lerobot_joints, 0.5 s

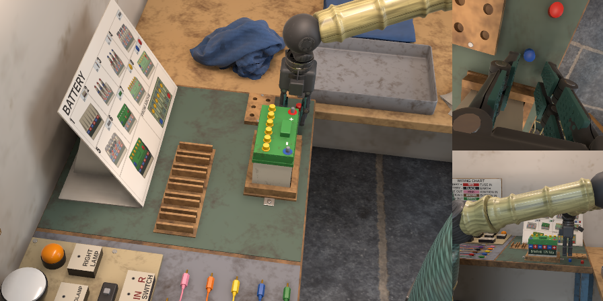R joints 127 66 44 114 -81 -75 -73, 645 -406 59, 0 -1 -100, -91 -42 0, 32. Torso joints 605. Camera 124 715 1133, 38 -60 -70, -83 -55 2
{"j1.pos": 127.2, "j2.pos": 65.7, "j3.pos": 44.4, "j4.pos": 114.5, "j5.pos": -81.3, "j6.pos": -74.6, "j7.pos": -73.3, "grip.pos": 28, "t1.pos": 604.7}

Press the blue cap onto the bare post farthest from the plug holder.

{"j1.pos": 125.4, "j2.pos": 65.2, "j3.pos": 43.2, "j4.pos": 113.8, "j5.pos": -82.5, "j6.pos": -72.1, "j7.pos": -73.0, "grip.pos": 24, "t1.pos": 604.7}
